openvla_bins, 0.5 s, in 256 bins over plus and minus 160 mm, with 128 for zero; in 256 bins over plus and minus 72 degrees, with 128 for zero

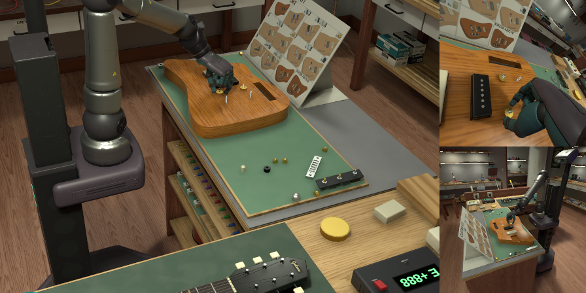R 1 -179 1801, -2 82 57, 98 14 -16, 13, tips 15 28 124, 15 67 125, 6 45 63, -10 43 56, -22 42 51. Base. Camera 1831, 2 -81 -58

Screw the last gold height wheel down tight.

127 129 128 130 83 96 38 128 126 128 128 128 128 128 128 134 128 126 134 128 127 133 128 128 128
